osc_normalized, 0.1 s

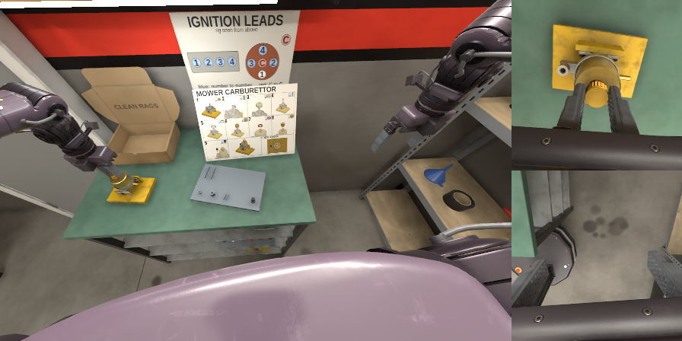R 390 -473 267, 0 0 -100, 0 -100 0, 110. L 548 420 129, 0 0 -100, -17 -98 0, 25. Base. Camera 126 -13 631, 56 -11 -82, -18 -98 0

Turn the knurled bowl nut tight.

[0.000, 0.000, 0.000, 0.000, 0.000, 0.000, -1.00, 0.000, 0.000, 0.000, 0.000, 0.001, -0.326, 1.00, 0.000, 0.000, 0.000]
